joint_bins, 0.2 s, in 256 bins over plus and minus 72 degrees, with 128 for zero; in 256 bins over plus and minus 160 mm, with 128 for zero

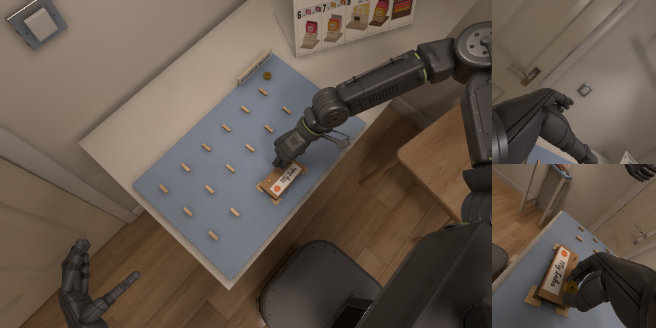R joints 105 53 -125 115 107 -32 -30, 442 -132 49, 0 -2 -100, 23 97 -2, 16, tips 12 24 104, 20 53 105, 5 54 105, -9 36 47, -18 35 43. L joints 11 57 17 115 102 -42 63, 505 290 340, 25 -97 1, -97 -25 1, 81, tips 13 10 103, 18 -89 104, 3 -89 105, -11 -90 102, -24 -88 86. Torso joints 694. Camera 342 179 868, 20 -26 -94, -74 -67 3

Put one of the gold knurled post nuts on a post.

124 132 133 138 76 120 198 6 128 128 128 128 128 128 128 128 128 128 128 128 128 128 128 128 128 128 128 128 128 128 255 128 128 128 128 128 128 128 128 128 128 128 128 128 128 128 129
